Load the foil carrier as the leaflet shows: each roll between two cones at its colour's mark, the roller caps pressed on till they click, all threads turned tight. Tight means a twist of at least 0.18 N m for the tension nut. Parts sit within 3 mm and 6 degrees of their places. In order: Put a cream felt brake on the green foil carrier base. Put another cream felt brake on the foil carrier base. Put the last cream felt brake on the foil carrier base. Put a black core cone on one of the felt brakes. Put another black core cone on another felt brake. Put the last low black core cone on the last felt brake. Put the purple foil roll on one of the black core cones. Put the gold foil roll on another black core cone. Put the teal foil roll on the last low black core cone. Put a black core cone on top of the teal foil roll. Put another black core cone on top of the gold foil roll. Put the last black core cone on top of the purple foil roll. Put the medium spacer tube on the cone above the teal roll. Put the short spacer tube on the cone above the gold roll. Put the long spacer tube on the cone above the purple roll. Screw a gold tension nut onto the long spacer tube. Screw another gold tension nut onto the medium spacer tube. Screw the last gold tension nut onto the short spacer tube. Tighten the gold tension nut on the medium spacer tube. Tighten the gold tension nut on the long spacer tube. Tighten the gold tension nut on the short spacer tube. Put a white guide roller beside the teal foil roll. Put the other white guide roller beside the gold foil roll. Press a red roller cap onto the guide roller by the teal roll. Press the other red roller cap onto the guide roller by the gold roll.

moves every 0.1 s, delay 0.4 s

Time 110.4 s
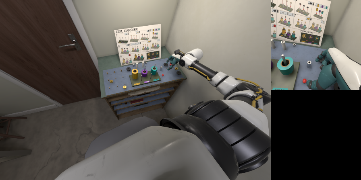C559 R566635393462593501506501600041t515508624i515585625m507544574r490540566l478539559e605578290

R519508499500520500500
R519509498500519499500
R519509499500519499500
R518510499500519500500
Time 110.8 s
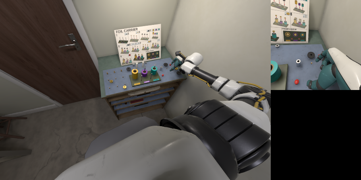C559 R575639394464592512533500595041t515508624i515585625m507544574r490540566l478539559e606578287

R518509499500519500500
R518509499500519499500
R518509499500519499500
R518510499500519500500
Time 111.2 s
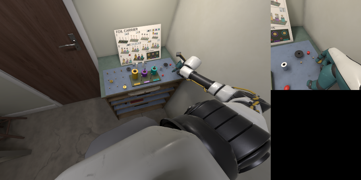C559 R584643394469593521557500582041t515508624i515585625m507544574r490540566l478539559e604584285

R516510499500515500500
R514509500500510499500
R508505500500505499500
hold
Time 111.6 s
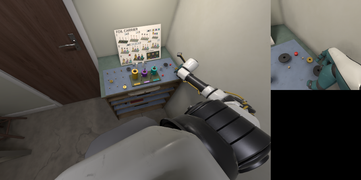C559 R592647394476593529577500564041t515508624i515585625m507544574r490540566l478539559e599592284

hold
hold
R499505497t500504500i500495500
R499512496
